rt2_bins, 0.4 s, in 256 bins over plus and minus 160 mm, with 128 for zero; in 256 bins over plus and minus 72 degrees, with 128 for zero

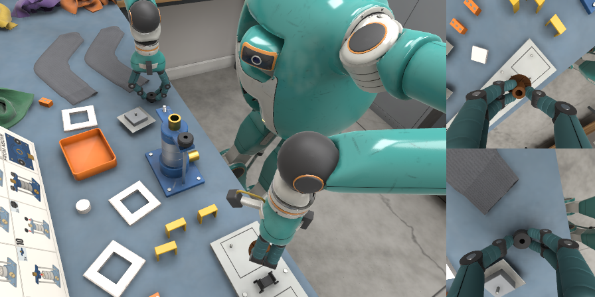R 359 -161 26, -1 0 -100, -97 24 1, 22, tips 0 -19 144, 12 19 146, -12 20 146. L 335 398 122, 0 0 -100, -70 -71 0, 11, tips 0 14 145, 12 -14 146, -12 -14 146. Base. Camera 560 542 629, -38 -55 -75, -88 45 12

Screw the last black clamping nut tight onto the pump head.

0 129 141 149 128 128 147 242 128 129 128 128 127 127 128 127 127 128 128 128 128 128 128 255 128 128 128 128 128 128 128 128 128 128 128 128
